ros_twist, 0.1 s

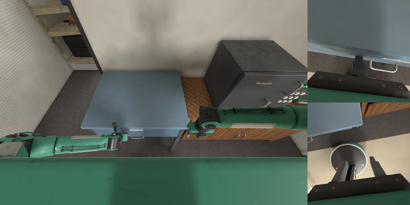R 345 -225 950, 1 0 -100, -1 -100 0, 60. L 432 230 741, 55 -1 -83, 0 -100 0, 0. Base. Head 0 54. Camera 126 0 1569, 58 0 -81, 0 -100 0

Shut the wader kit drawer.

right_twist: {linear: {x: 0.000, y: 0.000, z: 0.000}, angular: {x: 0.00, y: 0.00, z: 0.00}}
right_gripper: {position: 0.060}
left_twist: {linear: {x: -0.108, y: -0.001, z: 0.039}, angular: {x: 0.00, y: 0.00, z: 0.00}}
left_gripper: {position: 0.015}
cmd_vel: {linear: {x: 0.000, y: 0.000}, angular: {z: 0.00}}
head: {pan: 0.00, tilt: 0.00}
